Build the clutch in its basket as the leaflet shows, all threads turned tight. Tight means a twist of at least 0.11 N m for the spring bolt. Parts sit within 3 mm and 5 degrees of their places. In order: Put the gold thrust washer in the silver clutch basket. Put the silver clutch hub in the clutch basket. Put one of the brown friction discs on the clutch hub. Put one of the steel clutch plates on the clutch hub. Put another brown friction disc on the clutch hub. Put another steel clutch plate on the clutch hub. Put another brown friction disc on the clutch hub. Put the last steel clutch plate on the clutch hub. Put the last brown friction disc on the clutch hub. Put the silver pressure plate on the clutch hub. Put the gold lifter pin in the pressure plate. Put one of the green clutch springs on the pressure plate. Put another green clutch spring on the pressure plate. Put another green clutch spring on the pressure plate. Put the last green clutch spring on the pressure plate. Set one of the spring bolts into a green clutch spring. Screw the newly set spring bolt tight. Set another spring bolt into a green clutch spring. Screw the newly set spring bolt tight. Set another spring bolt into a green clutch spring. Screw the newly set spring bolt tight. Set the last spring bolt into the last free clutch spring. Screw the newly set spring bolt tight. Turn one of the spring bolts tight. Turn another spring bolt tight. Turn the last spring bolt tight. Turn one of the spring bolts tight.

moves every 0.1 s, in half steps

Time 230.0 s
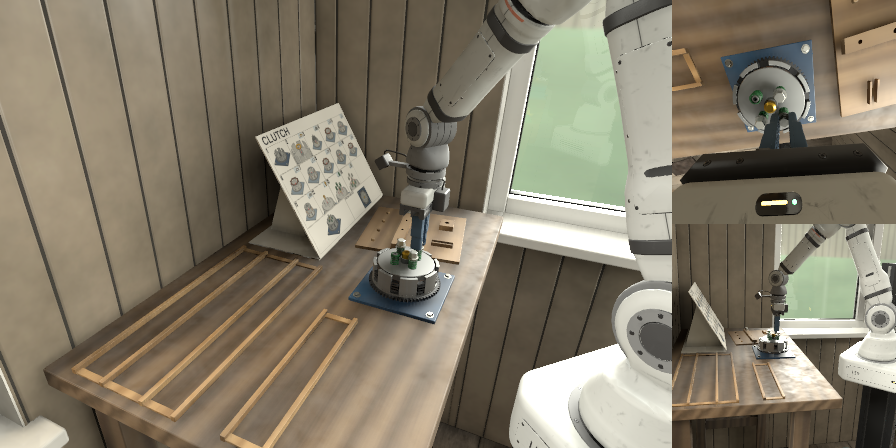C526 R540604438500600501550499587013e575482378

R500504498498620502500
R500504498500620500500
R500502498500620500500
R500502498500620502500
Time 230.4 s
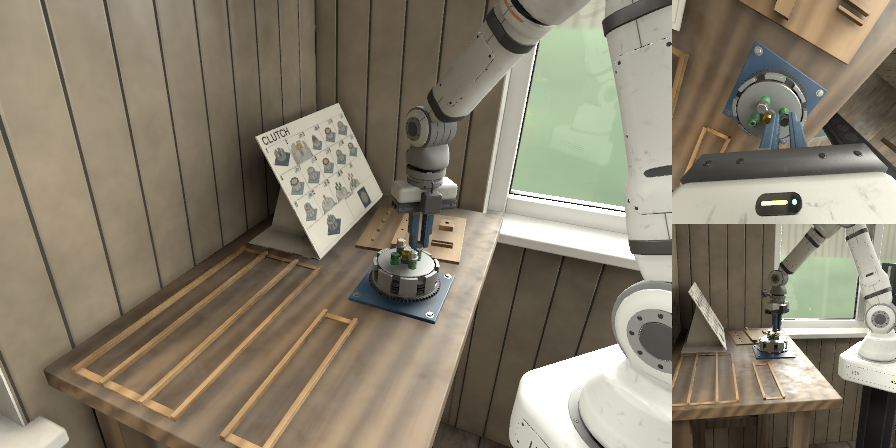C526 R540604438500600500599500511013e575482378

R500502498500620502500
R501502496500620502500
R501502496500620500500
R501502496500622502500
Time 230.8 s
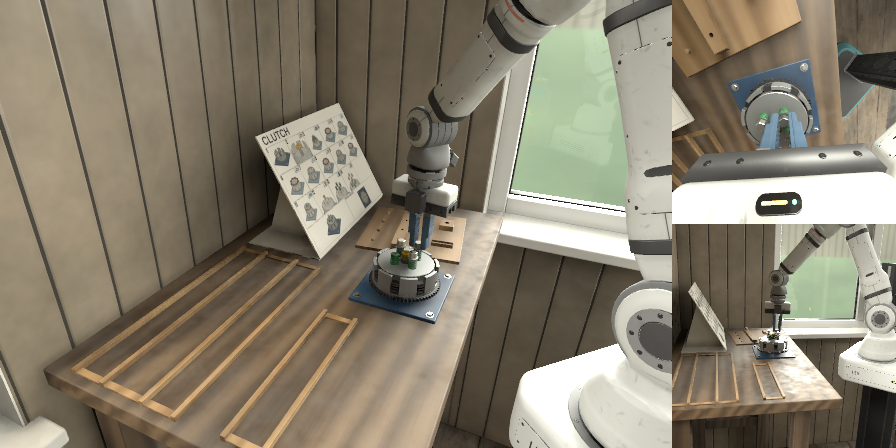C526 R541604438500600500575500434013e575482378

R500502498500622502500
R498502498500620502500
R498502498500620500500
R498502498500620502500
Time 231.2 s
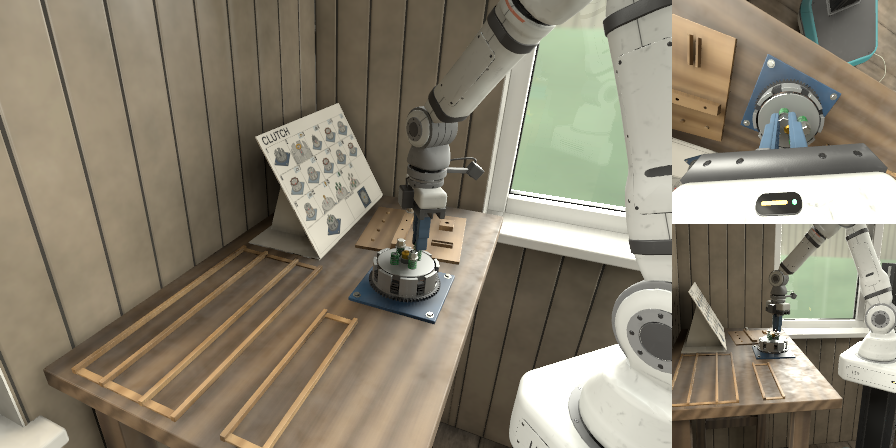C526 R541604438500600500511500401013e575482378

R498502498500616502500
R498502498500604502500
R498502498500590500500
R498502498500568500500
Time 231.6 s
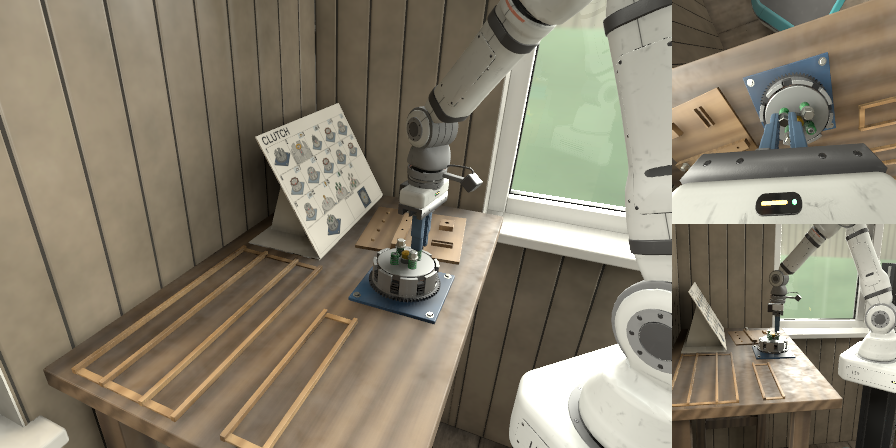C526 R541604438500600500441500419013e575482378

R500502498500548500510
R500502500500526500509
hold
hold
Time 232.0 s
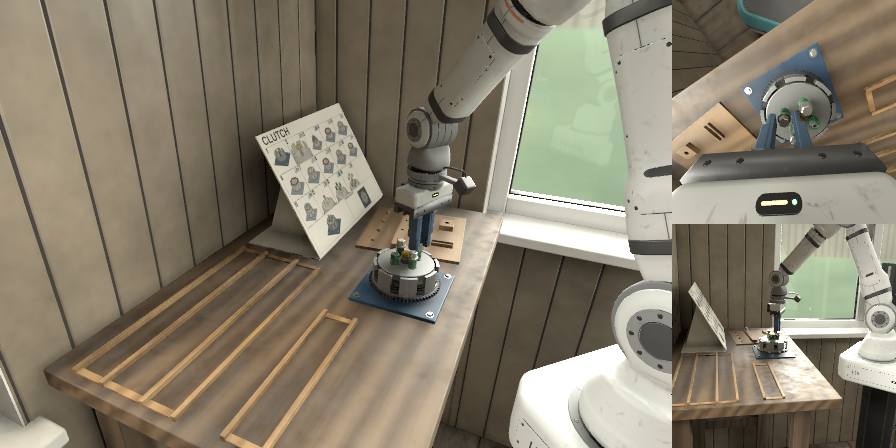C526 R541605438500600500424500434022e575482378

hold
hold
R500500500500454500500
R500500500500408500500
R500500500500384500500
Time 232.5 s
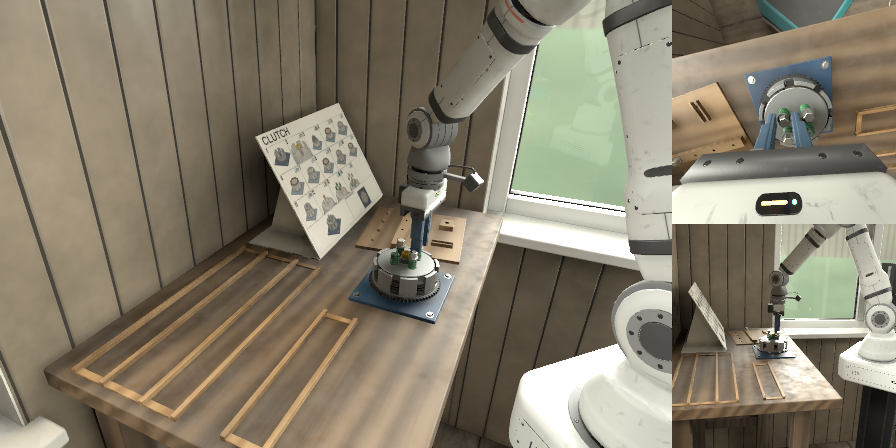C526 R541605438500600500456500410022e575482378

R498498500500382500500
R498498500500380500500
R500500500500380500500
R500500500500382498500
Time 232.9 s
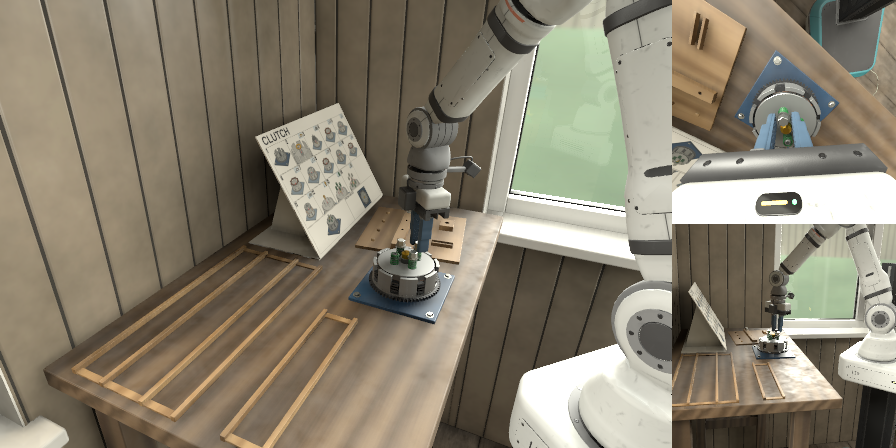C526 R540605438500600500538500407022e575482378

R500500500500382498500
R500500500500382500500
R500500500500380500500
R500500500500380500500
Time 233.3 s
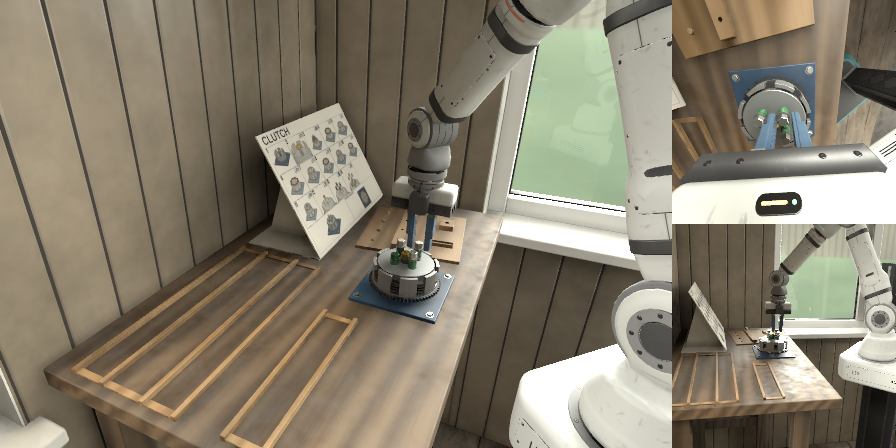C526 R540605438500600500594500466022e575482378

R500498500500380498500
R500498500500382498500
R500498500500382500500
R500500500498382500500
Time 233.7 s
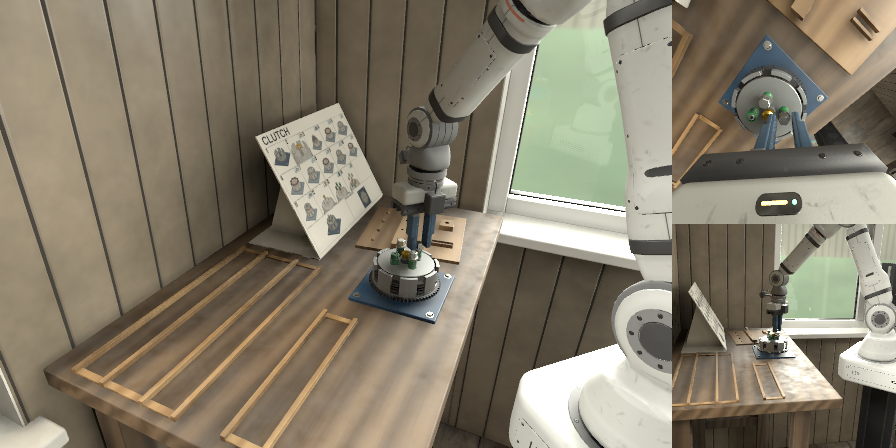C526 R540604438500600500588500547022e575482378

R500500500500382498500
R500500500500380498500
R500500500500380500500
R500500500500382500500
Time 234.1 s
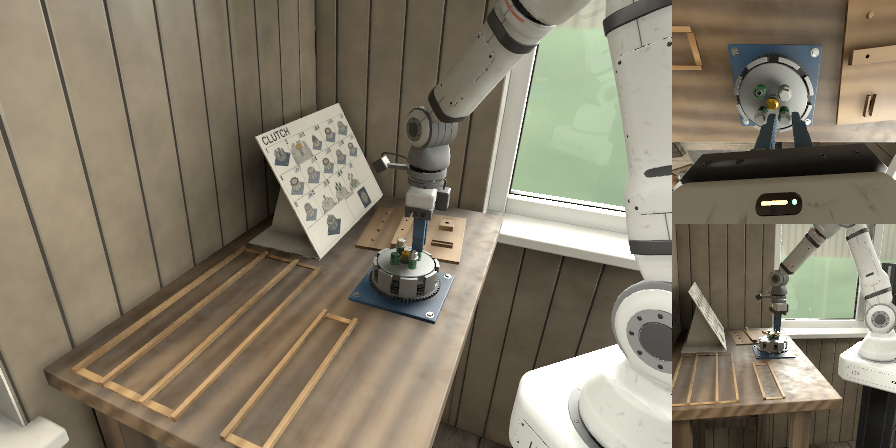C526 R540605438500600500524500597022e575482378

R500500500500382500500
R500498500500382498500
R500498500500380500500
R500500500500380500500
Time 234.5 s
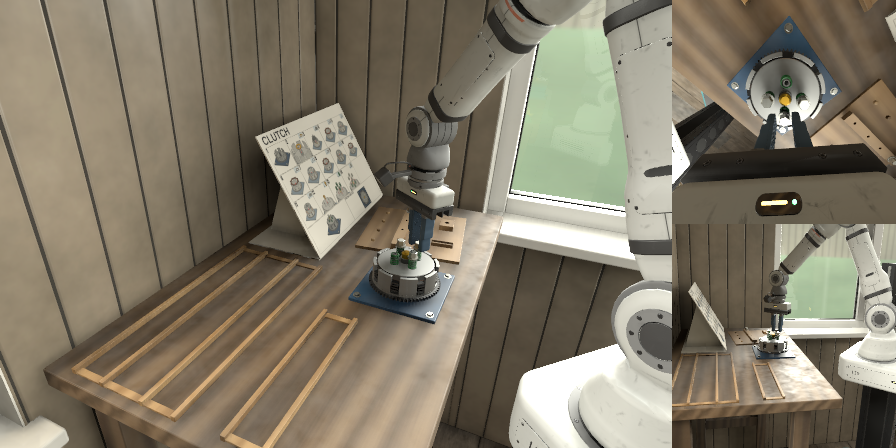C526 R540604438500600500444500583022e575482378

R500500500500384500500
R500500500500404500500
R498500500500428500500
R500500500500460500500
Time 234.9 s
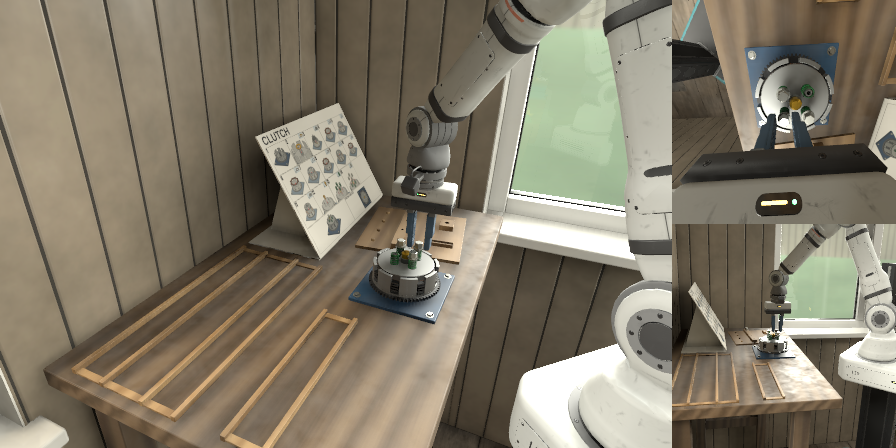C526 R540604438500600500406500535022e575482378

hold
R500500500500498500500
R500500500500500500479
hold
hold
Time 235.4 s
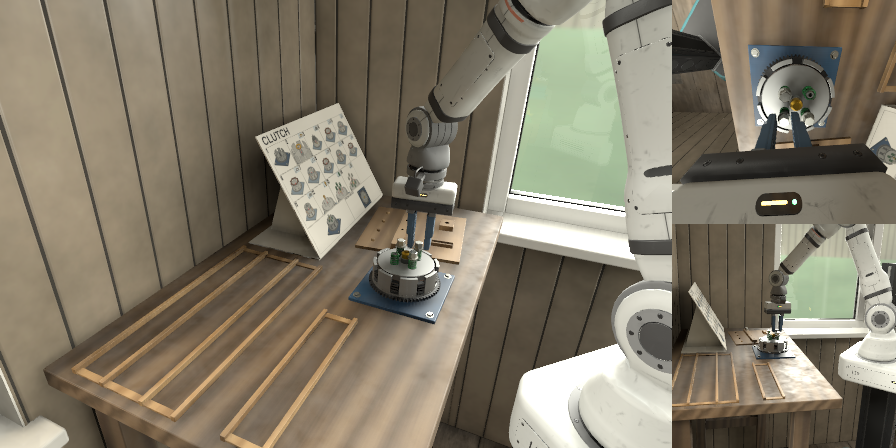C526 R540605438500600500405500533016e575482378

hold
hold
hold
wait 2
R500500500500546500500
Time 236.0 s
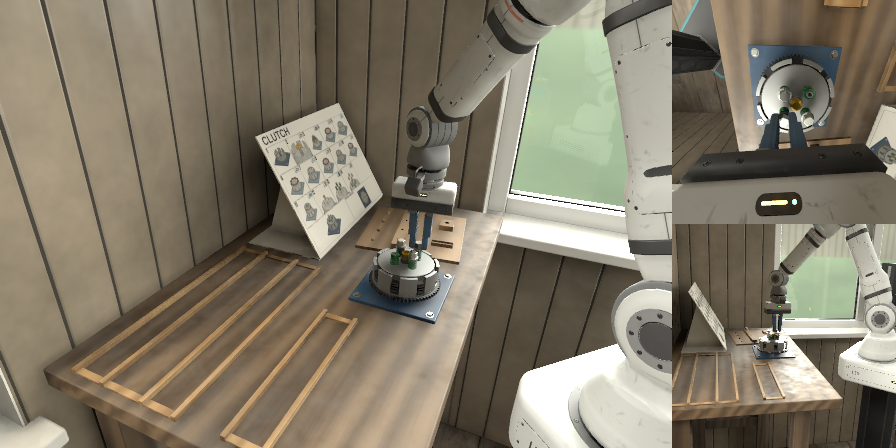C526 R540605438500600500406500535013e575482378

R500500500500594500500
R500500500500618500500
R500500500500618500500
R500500500500618500500
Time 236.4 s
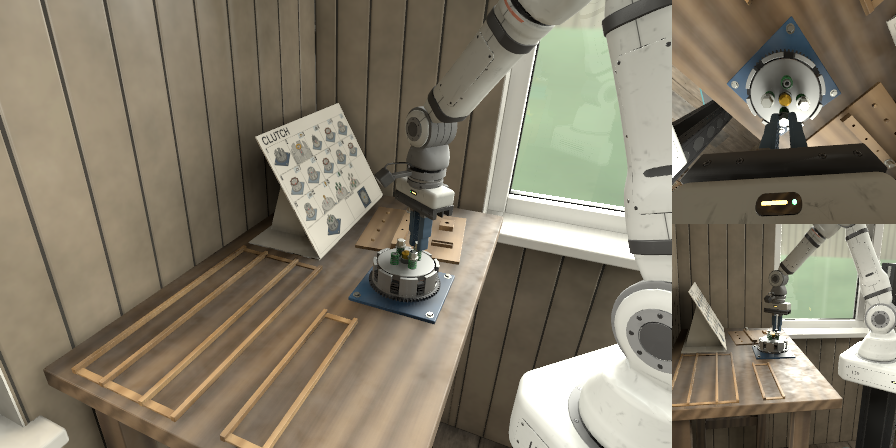C526 R540605438500600500460500592013e575482378

R500500498500618500500
R500500498500620500500
R500500498500620500500
R500500498500618500500
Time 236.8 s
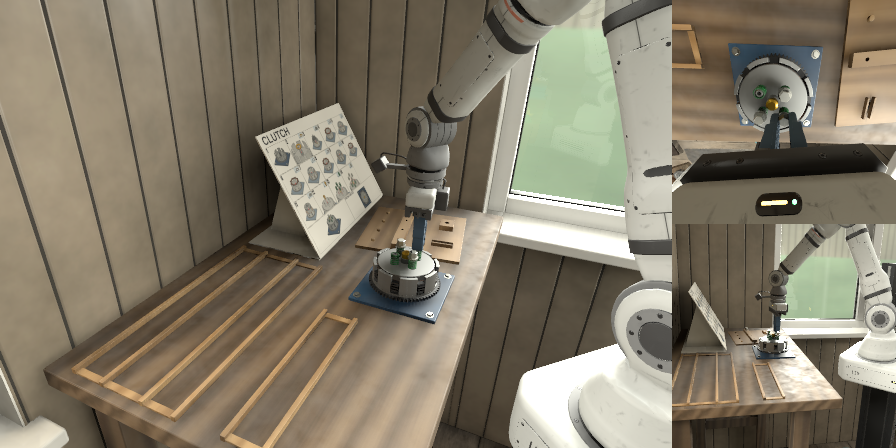C526 R540605438500600500542500591013e575482378

R500500498500618500500
R500500498500620500500
R500500498500620502500
R500500498500618502500
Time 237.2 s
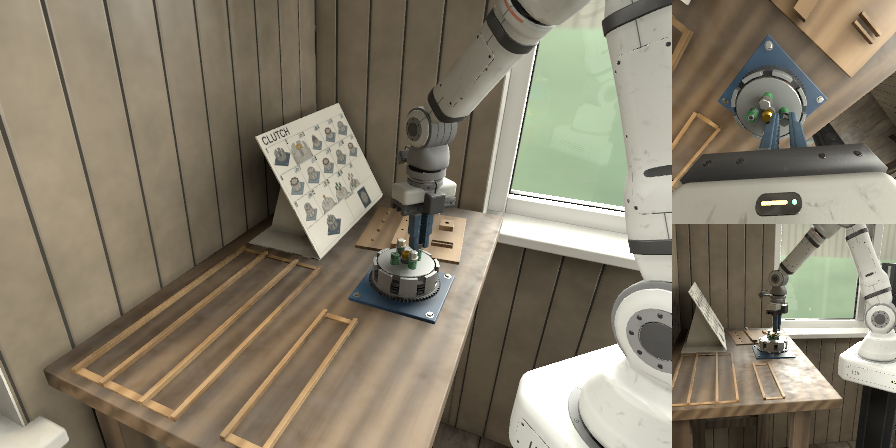C526 R540605438500600500595500530013e575482378

R500500498500618500500
R500500498500618500500
R500500498500620500500
R500500498500620502500
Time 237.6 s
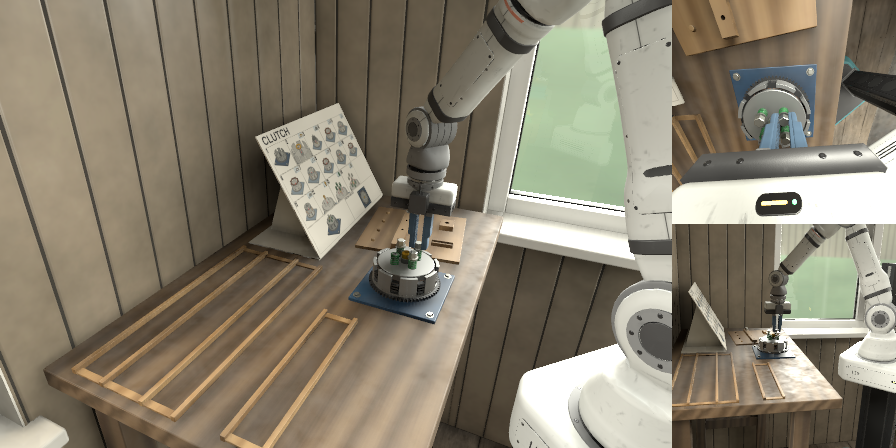C526 R540605438500600500591500459013e575482378

R498500498500620502500
R498500498500618500500
R498500498500618500500
R498500498500618502500
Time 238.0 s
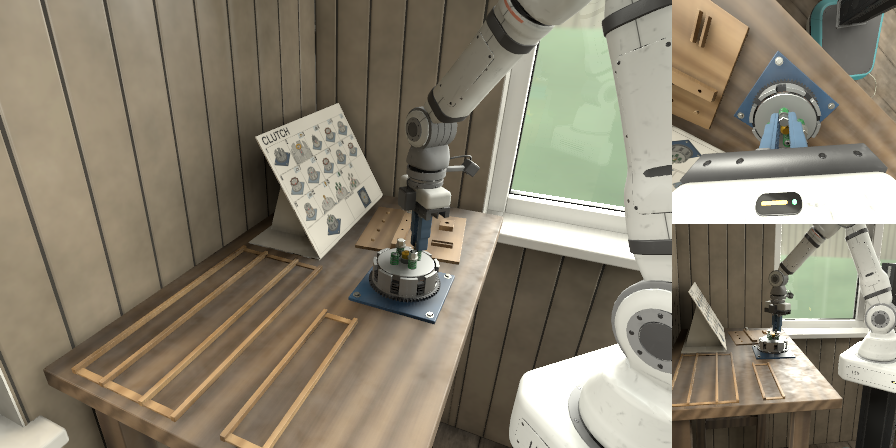C526 R540605438500600500521500402013e575482378

R498500498500620502500
R498500498500620500500
R498500500500616500500
R498500500500596500500
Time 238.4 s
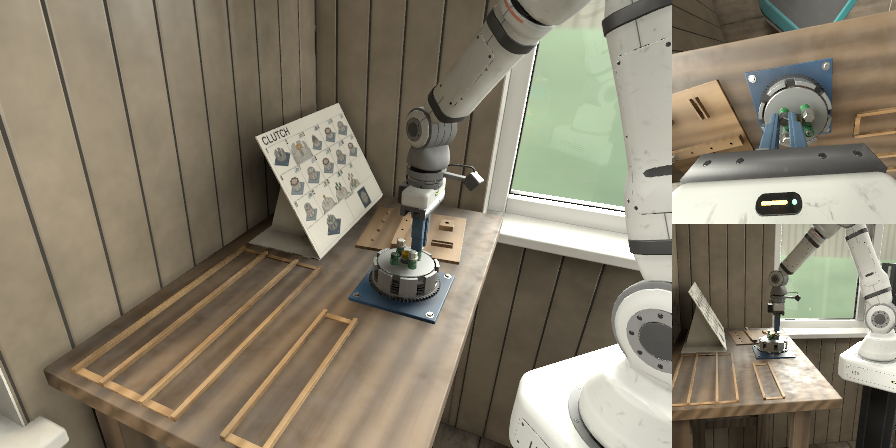C526 R540605438500600500451500413013e575482378

R498500500500572500510
R500500500502540500509
R500500500502516500500
hold
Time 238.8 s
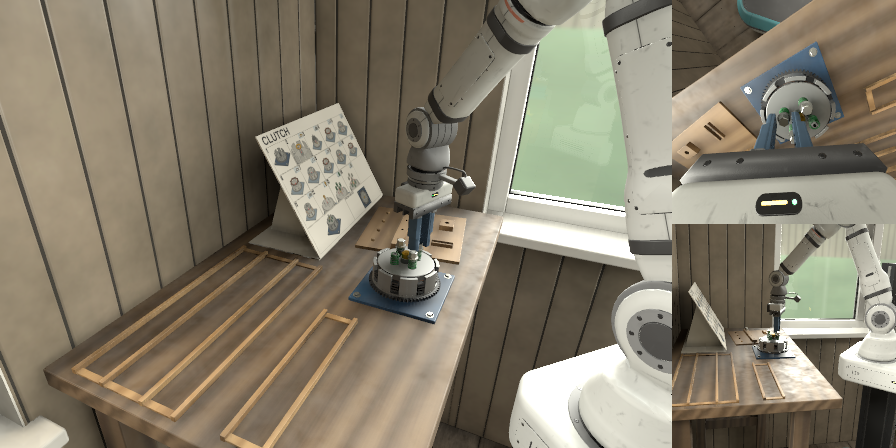C526 R540605438500600500424500435022e575482378

hold
hold
R500498500500454500500
R500498500498406500500
R500500500498382500500
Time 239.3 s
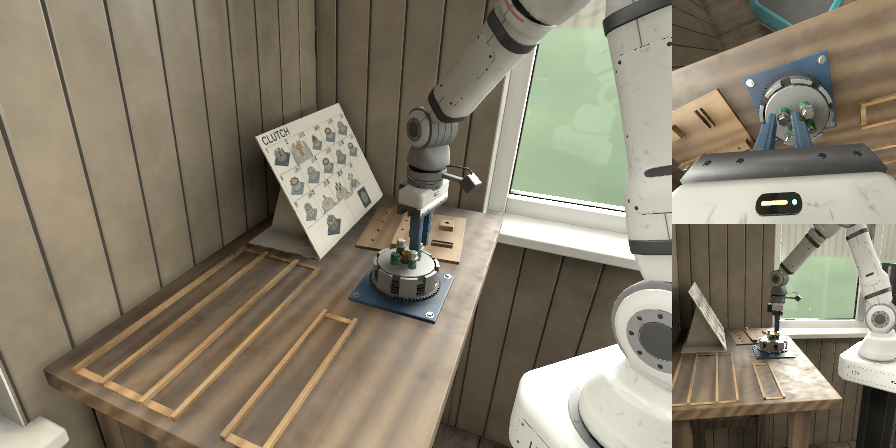C526 R540605438500600500448500415022e575482378

R500500500500382500500
R500500500500382500500
R500500500500382500500
R500500500500380500500
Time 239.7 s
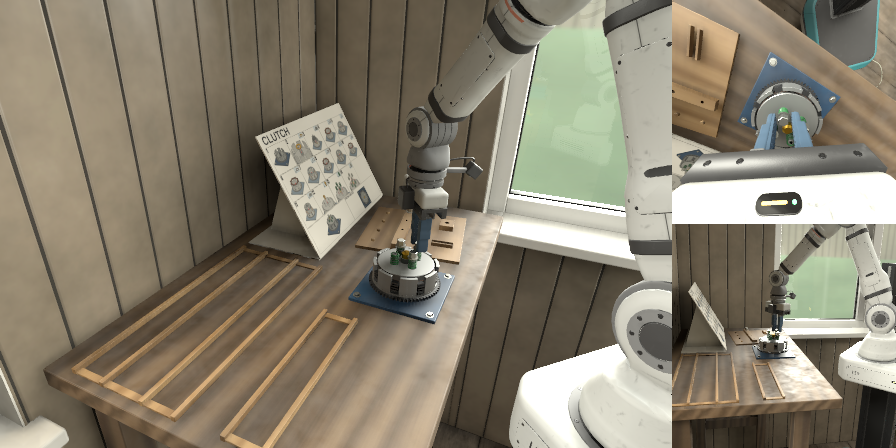C526 R540605438500600500528500404022e575482378

R500500500500380500500
R500498498500382500500
R500500500500382500500
R500500500500382498500
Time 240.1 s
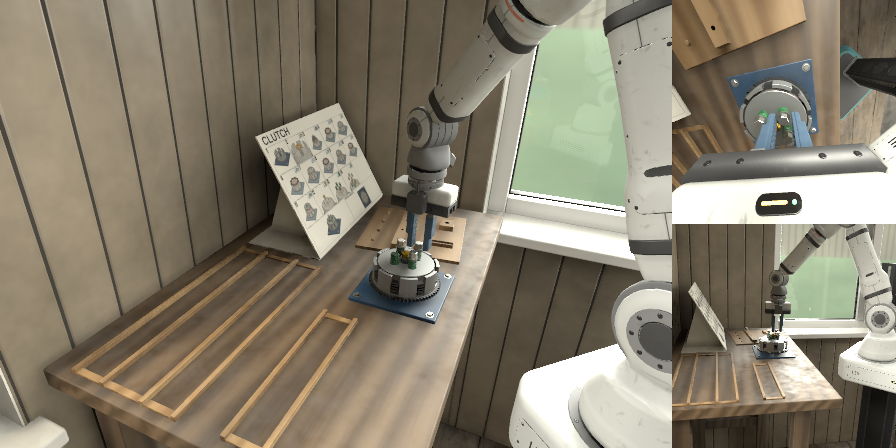C526 R540605438500600500590500456022e575482378

R500500500500380498500
R498500500500380500500
R500500500500382500500
R500500500500382500500
